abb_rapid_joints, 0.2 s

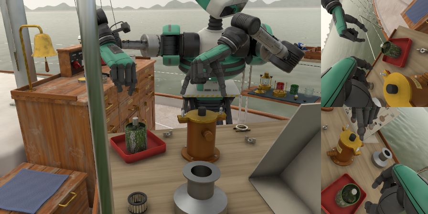R joints 107 61 -79 73 110 -79 -34, 584 -345 1083, -1 0 -100, 68 74 0, 19, tips 15 23 124, 16 70 125, 6 44 74, -10 40 66, -22 39 60. L joints 94 4 -58 61 82 -73 -44, 603 -116 1082, 32 -5 -95, 1 100 -5, 71, tips 15 12 123, 16 -105 124, 6 -43 74, -10 -41 66, -21 -39 59. Torso joints 225. Base. Camera 1340 -216 1309, -94 -3 -35, -3 100 -1
T_ROB_R: MoveAbsJ [107.2,61.4,-79.1,72.6,109.8,-78.8,-34.4], vmax, fine, tool0;
T_ROB_R: g_MoveTo 18.5;
T_ROB_R: Set_thumb [15.2,23.3,124.0];
T_ROB_R: Set_index [15.6,69.6,125.2];
T_ROB_R: Set_middle [6.1,44.0,74.1];
T_ROB_R: Set_ring [-10.1,40.2,66.4];
T_ROB_R: Set_little [-21.7,38.9,60.0];
T_ROB_L: MoveAbsJ [94.0,4.0,-57.6,61.2,81.8,-73.4,-44.4], vmax, fine, tool0;
T_ROB_L: g_MoveTo 70.8;
T_ROB_L: Set_thumb [14.9,11.6,122.9];
T_ROB_L: Set_index [15.6,-105.2,123.6];
T_ROB_L: Set_middle [6.0,-43.3,74.1];
T_ROB_L: Set_ring [-9.8,-40.6,66.3];
T_ROB_L: Set_little [-21.5,-38.7,59.2];
Set_torso [225.1];
Set_base [0.0,0.0,0.0];

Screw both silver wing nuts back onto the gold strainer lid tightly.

T_ROB_R: MoveAbsJ [106.9,64.2,-78.9,80.3,109.2,-77.1,-29.7], vmax, fine, tool0;
T_ROB_R: g_MoveTo 18.6;
T_ROB_R: Set_thumb [15.3,23.2,124.0];
T_ROB_R: Set_index [15.5,69.8,125.2];
T_ROB_R: Set_middle [6.1,44.1,74.1];
T_ROB_R: Set_ring [-10.2,39.6,65.7];
T_ROB_R: Set_little [-21.1,39.7,59.3];
T_ROB_L: MoveAbsJ [92.6,9.4,-57.8,69.4,80.1,-74.1,-34.6], vmax, fine, tool0;
T_ROB_L: g_MoveTo 47.5;
T_ROB_L: Set_thumb [14.9,-5.1,124.5];
T_ROB_L: Set_index [15.0,-87.8,125.3];
T_ROB_L: Set_middle [5.9,-43.2,73.9];
T_ROB_L: Set_ring [-9.8,-40.6,66.5];
T_ROB_L: Set_little [-21.1,-39.1,58.9];
Set_base [-0.1,0.0,0.0];
